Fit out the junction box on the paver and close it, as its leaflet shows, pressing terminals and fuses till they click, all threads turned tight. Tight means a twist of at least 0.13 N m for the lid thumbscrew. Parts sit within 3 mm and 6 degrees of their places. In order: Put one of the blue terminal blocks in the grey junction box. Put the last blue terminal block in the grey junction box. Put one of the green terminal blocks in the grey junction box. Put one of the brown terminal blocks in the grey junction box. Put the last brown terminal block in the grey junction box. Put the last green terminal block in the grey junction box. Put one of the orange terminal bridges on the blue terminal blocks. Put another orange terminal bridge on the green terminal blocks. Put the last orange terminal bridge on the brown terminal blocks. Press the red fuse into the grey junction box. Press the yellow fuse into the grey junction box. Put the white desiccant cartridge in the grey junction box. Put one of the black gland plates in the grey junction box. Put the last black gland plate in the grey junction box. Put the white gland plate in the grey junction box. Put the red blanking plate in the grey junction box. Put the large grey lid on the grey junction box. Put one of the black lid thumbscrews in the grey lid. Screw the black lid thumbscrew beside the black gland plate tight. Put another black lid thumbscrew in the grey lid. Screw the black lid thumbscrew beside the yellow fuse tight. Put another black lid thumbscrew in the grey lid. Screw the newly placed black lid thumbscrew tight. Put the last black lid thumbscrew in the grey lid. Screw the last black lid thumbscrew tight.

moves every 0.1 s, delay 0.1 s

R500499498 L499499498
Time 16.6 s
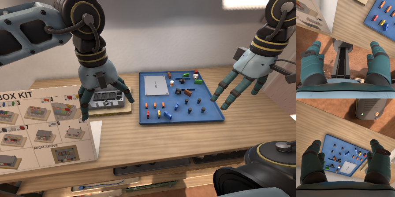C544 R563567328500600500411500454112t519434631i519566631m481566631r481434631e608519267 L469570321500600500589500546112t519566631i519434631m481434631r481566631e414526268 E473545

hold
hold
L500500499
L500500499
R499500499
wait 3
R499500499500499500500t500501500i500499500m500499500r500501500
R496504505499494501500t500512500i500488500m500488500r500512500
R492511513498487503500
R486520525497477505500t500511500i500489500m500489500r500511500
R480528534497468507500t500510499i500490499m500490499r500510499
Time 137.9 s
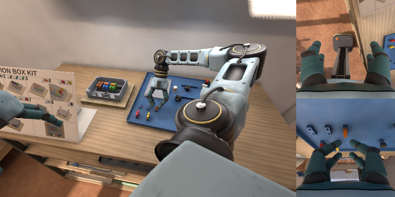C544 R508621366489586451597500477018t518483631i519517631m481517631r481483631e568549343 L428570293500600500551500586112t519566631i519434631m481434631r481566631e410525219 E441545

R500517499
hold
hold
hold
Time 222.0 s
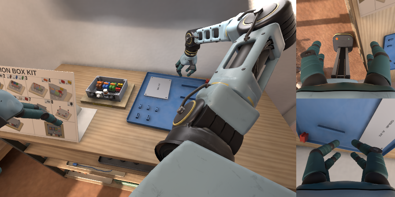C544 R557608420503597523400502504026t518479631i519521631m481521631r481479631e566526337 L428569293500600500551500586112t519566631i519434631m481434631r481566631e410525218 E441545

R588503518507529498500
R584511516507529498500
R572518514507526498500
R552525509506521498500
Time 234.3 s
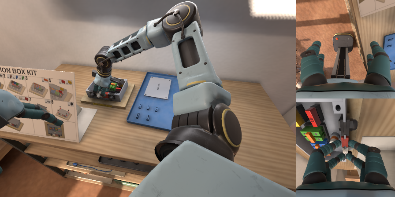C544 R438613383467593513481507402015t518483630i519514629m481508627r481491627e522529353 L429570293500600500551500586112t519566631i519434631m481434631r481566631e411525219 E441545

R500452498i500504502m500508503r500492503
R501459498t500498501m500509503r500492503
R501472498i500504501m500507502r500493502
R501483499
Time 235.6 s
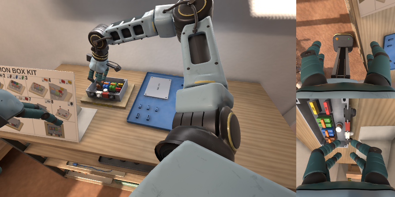C544 R439595384467593514480508402022t518481631i519519631m481519631r481481631e527525351 L429569293500600500551500586112t519566631i519434631m481434631r481566631e411525219 E441545

R529480530503513499500
R539475537504517499500e520493495
R549471542504521500500e525493493
R559469545503524500500e530494492
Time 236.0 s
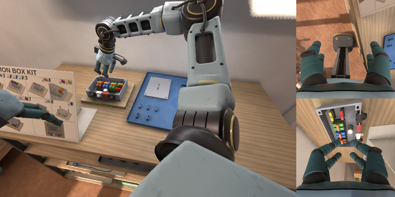C544 R448589394470593521467511406022t518481631i519519631m481519631r481481631e532524351 L429569293500600500551500586112t519566631i519434631m481434631r481566631e411525219 E441545

R568469546502528501500e533497491
R576471545501530502500e535501491
R582475542499533502500e537506490
R586481537497534503500e537510490
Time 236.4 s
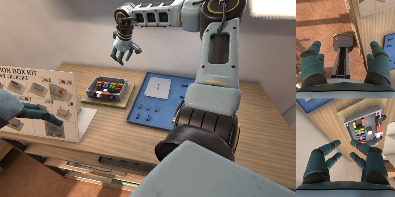C544 R468580409475592531442511419022t518481631i519519631m481519631r481481631e543523348 L429570293500600500551500586112t519566631i519434631m481434631r481566631e411525219 E441545

R588489530495535503500e536515491
R586498523493536503500e534520492
R581508515490535504500e530525494
R572516508488534504500e526530496
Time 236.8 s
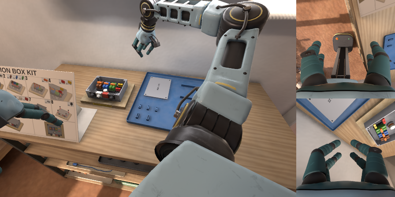C544 R494577419483593533417504445022t518481631i519519631m481519631r481481631e555528345 L428570293500600500551500586112t519566631i519434631m481434631r481566631e411525218 E441545

R562523501486532504500e521533498
R550527497485529503500e515534500
R537530493485526503500e508536505
R526530490485524502500e503537507
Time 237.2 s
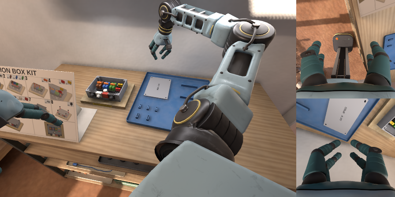C544 R514585420488596523403493479022t518481631i519519631m481519631r481481631e563539344 L428569292500600500551500586112t519566631i519434631m481434631r481566631e410525218 E441545

R515527489485521501500e497534509
R507523489486518499500e492529510
R500517489488516498500e489524512
R496512490490514497500e487519512
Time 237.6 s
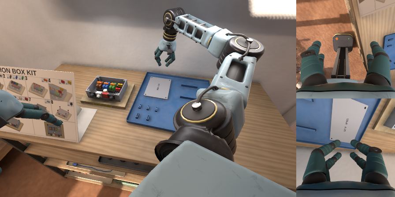C544 R518593417490599511400490501022t518481631i519519631m481519631r481481631e563548346 L428569292500600500551500586112t519566631i519434631m481434631r481566631e410525218 E441545

R493506492491513497500e485514512
R493502493493511496500e485510511
R493498494494509496500e485506510
R493495495496508496500e487504508
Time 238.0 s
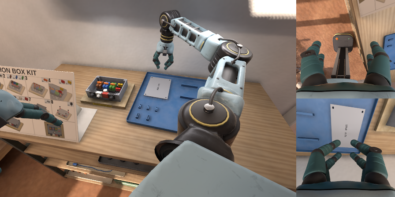C544 R516594415494600504401494513022t518481631i519519631m481519631r481481631e560551348 L428569292500600500551500586112t519566631i519434631m481434631r481566631e410525218 E441545

R494493496497507496500e488502507
R496493497498506497500e490501506
R497493497499505497500
R498495498499503498500
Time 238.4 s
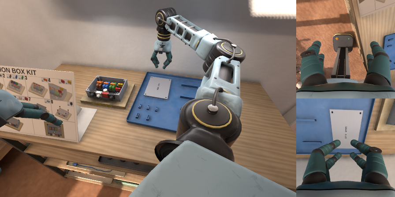C544 R515592414498600501402498520022t518481631i519519631m481519631r481481631e556552350 L428569292500600500551500586112t519566631i519434631m481434631r481566631e411525218 E441545

R499496498
hold
hold
hold
R501509498t500495500i500505500m500505500r500495500
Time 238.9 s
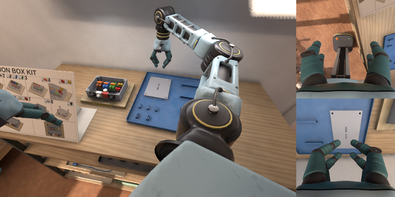C544 R514591414500600500403500522022t518481631i519519631m481519631r481481631e555552351 L428569292500600500551500586112t519566631i519434631m481434631r481566631e411525218 E441545

R501520498t500483500i500517500m500517500r500483500
R501538498t500472500i500528500m500528500r500471500
R500552499t500464500i500536500m500537500r500463500
R501561499t500470500i500534500m500535500r500466500
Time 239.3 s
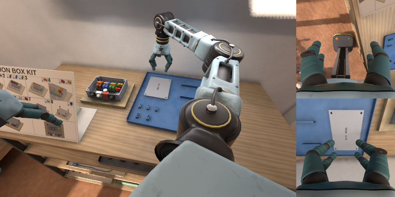C544 R514599414500600500402500522060t518461632i519537631m481537632r481463631e556552350 L428569292500600500551500586112t519566631i519434631m481434631r481566631e411525218 E441545

R501562498t500480499m500524499r500476499
R501553498t500490499i500513499
R501540498
R501526498
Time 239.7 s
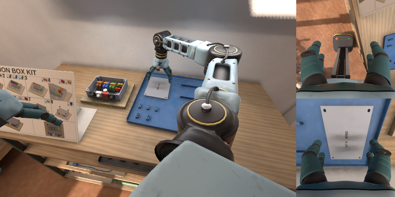C544 R514618414500600499402500522112t518434631i519566631m481565631r481434631e556554350 L428569292500600500551500586112t519566631i519434631m481434631r481566631e411525218 E441545

R501515498
hold
hold
hold
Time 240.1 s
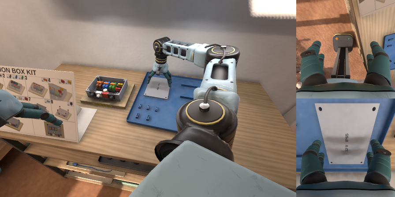C544 R514622414500600500403500522112t518434631i519566631m481566631r481434631e556554350 L428569292500600500551500586112t519566631i519434631m481434631r481566631e411525218 E441545

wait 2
Rt500495498i500505498m500505498r500496498
Rt500486493i500514493m500515493r500486493
Rt500477486i500523486m500523486r500477486
Rt500477484i500524484m500524484r500476484
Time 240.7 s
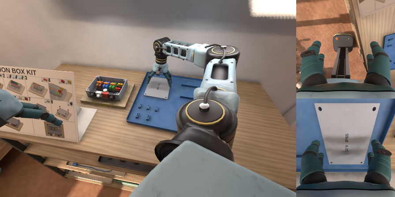C544 R514622414500600500403500522112t518429629i519570629m481570630r481430629e556554350 L428569292500600500551500586112t519566631i519434631m481434631r481566631e411525218 E441545

Rt500484488i500518487m500517487r500482487
hold
Rm500504496
Rr500499499
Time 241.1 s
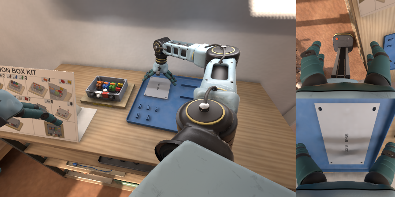C544 R514622414500600500403500522112t518406614i519593614m481593615r481406614e556554350 L428569292500600500551500586112t519566631i519434631m481434631r481566631e411525218 E441545

R500500499t500505504i500494504m500495503r500506504
R499503499500501500500i500494504m500495504
R499508498m500494504
R498511498t500503501i500496502m500495503r500505503
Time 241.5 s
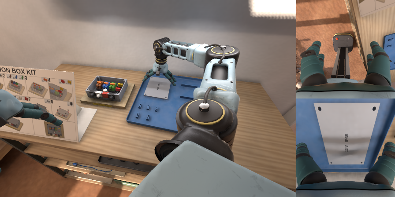C544 R514623414500600500403500523112t518410617i519589617m481589617r481411617e555554351 L428569292500600500551500586112t519566631i519434631m481434631r481566631e411525218 E441545

R498513498t500503502i500495503m500495503r500505503
R498514498t500504502
R499514498501501500500t500501501i500497502m500497502r500503502
R500514498t500504503i500492505m500492505r500508505
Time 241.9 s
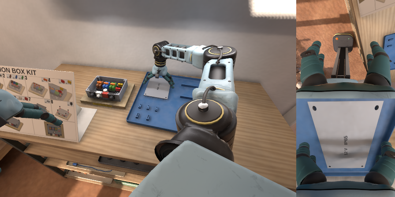C544 R514628414500600500403500523112t518414619i519585620m481584620r481416620e554555351 L428569292500600500551500586112t519566631i519434631m481434631r481566631e411525218 E441545

R500514498t500501501i500497502m500497502r500503502
R500513498500500500500t500504503i500493504m500493504r500507504
R500512499t500500499i500504497m500504497r500496497
R501508499i500504497m500504497r500496497
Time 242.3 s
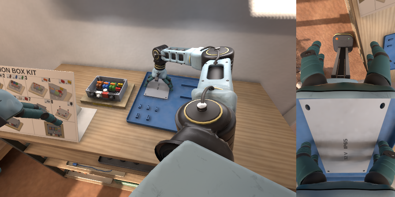C544 R513632414500600500403500524112t518416621i519580623m481579623r481421623e554556351 L428569292500600500551500586112t519566631i519434631m481434631r481566631e411525218 E441545

Ri500505497
hold
Rt500505504i500495504m500494504r500506504
R500499498t500505504i500495503
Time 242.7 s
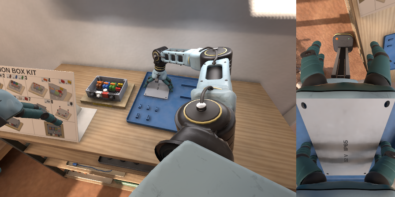C544 R514634414500600500403500524112t518416620i519584620m481583620r481417620e553556352 L428569292500600500551500586112t519566631i519434631m481434631r481566631e411525218 E441545

hold
Rt500502501m500494504r500506504
Rt500507504i500494504m500499500r500506504
Rt500509505
Rt500508505r500501501
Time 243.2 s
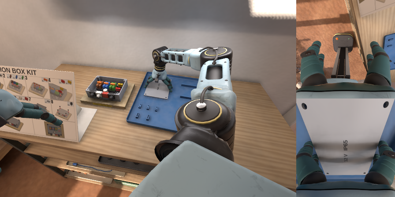C544 R514633414500600500403500524112t518421624i519579623m481580623r481421624e553556352 L428569293500600500551500586112t519566631i519434631m481434631r481566631e411525219 E441545

Rt500504502m500494504r500506503
Rt500506503i500490505m500489506r500510505
hold
Rm500491505r500509504
Ri500492504
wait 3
R500501499
R500500499
R500499499
R500498499
R500497499
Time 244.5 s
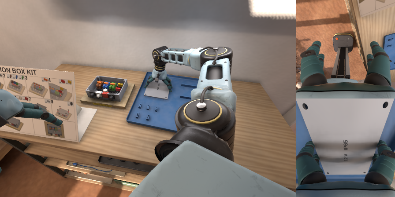C544 R514633414500600500403500524112t518422625i519578624m481578624r481423624e553556352 L428569293500600500551500586112t519566631i519434631m481434631r481566631e411525219 E441545

R500495499
R500492499
R500485499
R499478498
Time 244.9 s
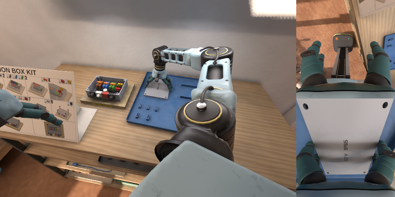C544 R514632414500600500403500524112t518423625i519578624m481578624r481423625e553556351 L428569292500600500551500586112t519566631i519434631m481434631r481566631e411525218 E441545

R496467497500498500500
R490457496500494500500
R474452494500482500500
R458453491500469500500
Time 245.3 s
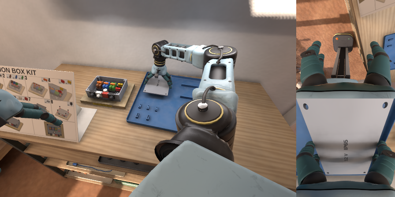C544 R512624414500600500402500522112t518423625i519578624m481578624r481423625e555554351 L428569292500600500551500586112t519566631i519434631m481434631r481566631e411525218 E441545

R442462488500459500500
R432473486500454500500
R426484485500453500500e455504516
R424491484500452500500e450503514
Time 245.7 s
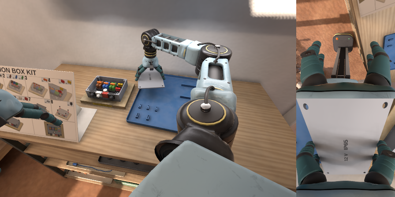C544 R495611410500600500402500479112t518423625i519578624m481578624r481423625e545555355 L428569292500600500551500586112t519566631i519434631m481434631r481566631e411525218 E441545

R423495484500452500500
R423497483501452500500
R422498483501452500500
R423498483501452500500
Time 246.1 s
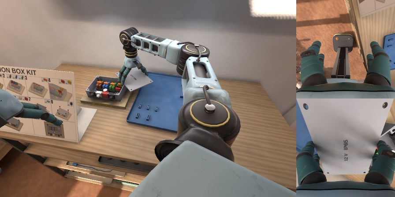C544 R474610406500600499421500439112t518423625i519578624m481578624r481423625e533556357 L429569292500600500551500586112t519566631i519434631m481434631r481566631e411525218 E441545

R424499483500453501500
R429500485500456501500
R443504487501465501500
R460508490501476501500
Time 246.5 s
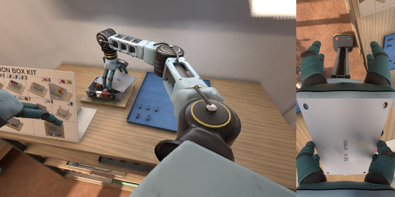C544 R448610401501600499466499406112t518423625i519578624m481578624r481423625e508557355 L429569292500600500551500586112t519566631i519434631m481434631r481566631e411525218 E441545

R478509494501487501500
R490507496
R497504498501498500500
hold
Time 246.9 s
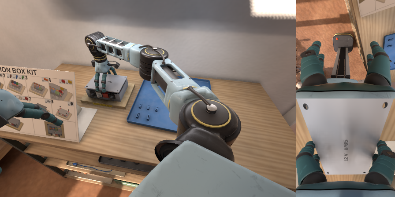C544 R441613400500600499481499402112t518423625i519578624m481578624r481423625e503557354 L429569292500600500551500586112t519566631i519434631m481434631r481566631e411525218 E441545

hold
hold
hold
hold
R501499498
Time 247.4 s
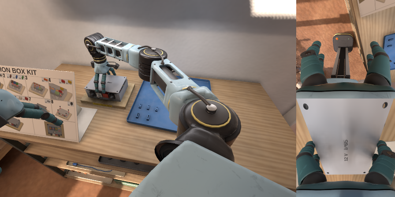C544 R440613400500600500481500402112t518423625i519578624m481578624r481423625e502558354 L429569292500600500551500586112t519566631i519434631m481434631r481566631e411525218 E441545

R501500499
R501502500
R501503500
R501504499
R501504498t500505502m500491504r500509504
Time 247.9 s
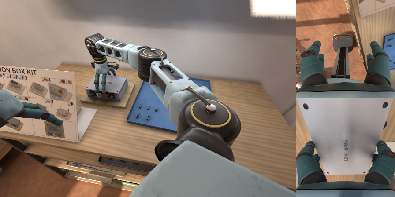C544 R440615400500600500481500402112t518423625i519578624m481578624r481423625e502558353 L429569292500600500551500586112t519566631i519434631m481434631r481566631e411525218 E441545

R501503498500500500500
hold
R501500498t500506503i500490504m500489505r500511505
hold
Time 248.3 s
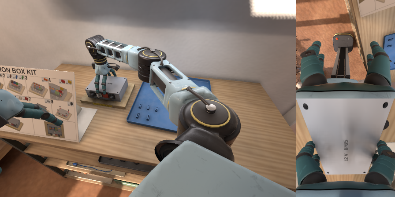C544 R440616400500600500481500402112t518423625i519578624m481578624r481424625e501558353 L429569292500600500551500586112t519566631i519434631m481434631r481566631e411525218 E441545

hold
R501499498500500500500t500503502i500495503m500494503r500505503
Rt500500499i500500501m500501500r500499500
Rt500498498i500503498m500502498r500498498
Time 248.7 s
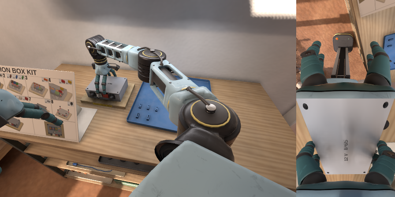C544 R441616400500600499481499402112t518423625i519578624m481578624r481423625e501559353 L429569292500600500551500586112t519566631i519434631m481434631r481566631e411525218 E441545

Rt500496497i500504497m500504497r500496497
Rt500493495i500507495m500507495r500493495
Rt500494497i500505497m500505497
hold
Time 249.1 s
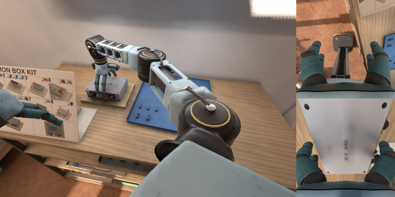C544 R441616400500600499481499402112t518418621i519583621m481583621r481419622e501559353 L429569292500600500551500586112t519566631i519434631m481434631r481566631e411525219 E441545

Rr500498499
R501495498
R501488498
R501479498i500499500
R501469498
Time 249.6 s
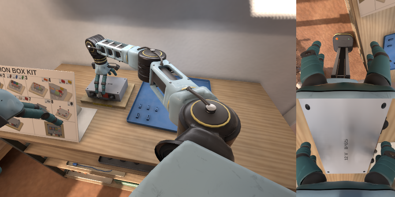C544 R441614400500600499481499402112t518416620i519585620m481585620r481416620e501558353 L429569292500600500551500586112t519566631i519434631m481434631r481566631e411525218 E441545

R501467498
R501469498
R501477498
R501484498
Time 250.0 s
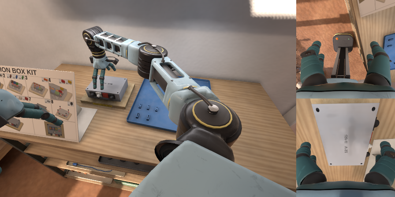C544 R441606400500600500481500402112t518416620i519583620m481585620r481416620e501555354 L429569292500600500551500586112t519566631i519434631m481434631r481566631e411525219 E441545

hold
hold
hold
hold
